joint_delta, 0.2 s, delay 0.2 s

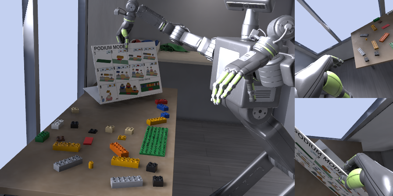R joints 114 78 -85 65 71 -107 40, 388 -622 1045, -21 32 -93, 49 -79 -38, 0, tips 16 41 123, 21 53 125, 4 52 124, -12 50 121, -27 51 109. L joints 66 121 -39 132 107 -68 21, 282 399 1051, 0 0 -100, -100 0 0, 96, tips 15 12 123, 21 -106 124, 4 -106 125, -13 -107 122, -28 -104 102. Torso joints 336. Base. Camera 763 1215 1293, -26 -93 -27, -97 25 6

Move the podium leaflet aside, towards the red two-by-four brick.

R466527495509508539508500t501530485i499482491m500493497r501497499l500500500 B500500500
